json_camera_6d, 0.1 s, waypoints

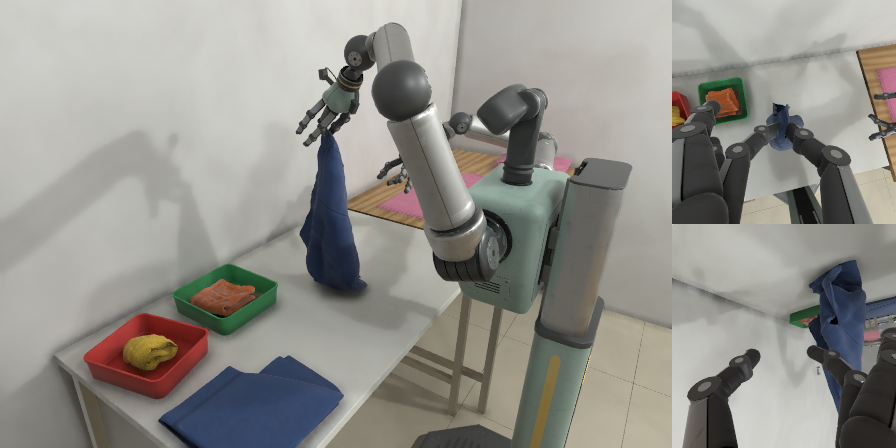R 170 -153 1559, -77 64 -4, 36 38 -85, 54, tips 0 -37 145, 23 102 129, 0 35 146, -23 103 129. L -19 -245 1214, -32 60 73, 77 -28 57, 0, tips 0 10 146, 23 -78 145, 0 -8 148, -23 -85 143. Base. Camera 764, 0 -91 -41
{"right": {"position": [0.170, -0.153, 1.559], "rotation": [0.530, 0.671, 0.518, 0.360, 0.376, -0.854], "gripper": 0.054, "thumb": [0.000, -0.037, 0.145], "index": [0.023, 0.102, 0.129], "middle": [0.000, 0.035, 0.146], "ring": [-0.023, 0.103, 0.129]}, "left": {"position": [-0.019, -0.245, 1.214], "rotation": [-0.544, -0.750, 0.377, 0.774, -0.276, 0.569], "gripper": 0.000, "thumb": [0.000, 0.010, 0.146], "index": [0.023, -0.078, 0.145], "middle": [0.000, -0.008, 0.148], "ring": [-0.023, -0.085, 0.143]}, "base": [0.000, 0.000, 0.000]}

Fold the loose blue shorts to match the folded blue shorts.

{"right": {"position": [0.177, -0.159, 1.550], "rotation": [0.429, 0.719, 0.547, 0.465, 0.344, -0.816], "gripper": 0.054, "thumb": [0.000, -0.036, 0.145], "index": [0.023, 0.103, 0.129], "middle": [0.000, 0.035, 0.146], "ring": [-0.023, 0.103, 0.129]}, "left": {"position": [-0.024, -0.283, 1.197], "rotation": [-0.410, -0.847, 0.338, 0.848, -0.218, 0.483], "gripper": 0.000, "thumb": [0.000, -0.019, 0.130], "index": [0.023, -0.078, 0.145], "middle": [0.000, 0.033, 0.120], "ring": [-0.023, -0.089, 0.140]}, "base": [0.000, -0.001, 0.000]}
